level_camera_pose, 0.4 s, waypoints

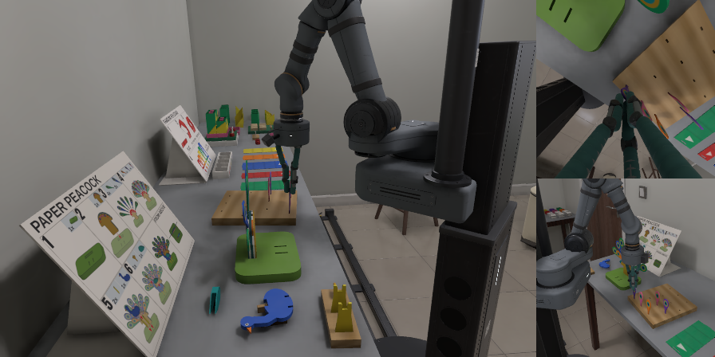R 51 373 1004, -3 100 0, -99 -3 10, 8. Base. Camera 476, -1 32 95, 100 4 0
R513593501497600500401497510008 B500500500

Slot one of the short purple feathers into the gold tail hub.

R512585496496600503400496508005
